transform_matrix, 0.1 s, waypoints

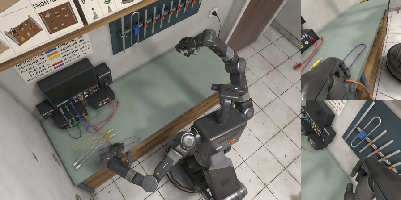R 501 58 527, 0 0 -100, 87 50 0, 8, tips 18 31 106, 18 64 108, 7 43 74, -10 40 66, -22 39 60. L 242 585 -1, -17 -24 -96, -82 58 1, 8, tips 17 -30 106, 18 -63 107, 6 -43 74, -10 -40 66, -21 -39 60. Base. Camera -143 668 1604, 37 -25 -89, -45 -89 6
right matrix: -0.498 0.867 0.000 0.501 0.867 0.498 -0.001 0.058 -0.001 0.000 -1.000 0.527; gripper: 0.008; thumb: 0.018 0.031 0.106; index: 0.018 0.064 0.108; middle: 0.007 0.043 0.074; ring: -0.010 0.040 0.066; little: -0.022 0.039 0.060
left matrix: -0.548 -0.818 -0.174 0.242 -0.783 0.575 -0.236 0.585 0.294 0.007 -0.956 -0.001; gripper: 0.008; thumb: 0.017 -0.030 0.106; index: 0.018 -0.063 0.107; middle: 0.006 -0.043 0.074; ring: -0.010 -0.040 0.066; little: -0.021 -0.039 0.060
base: 0.000 0.000 0.000

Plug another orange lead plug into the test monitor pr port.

right matrix: -0.485 0.874 -0.001 0.501 0.874 0.485 -0.003 0.059 -0.002 -0.003 -1.000 0.527; middle: 0.007 0.043 0.073; little: -0.021 0.039 0.060
left matrix: -0.548 -0.818 -0.173 0.242 -0.784 0.575 -0.237 0.585 0.293 0.006 -0.956 -0.005
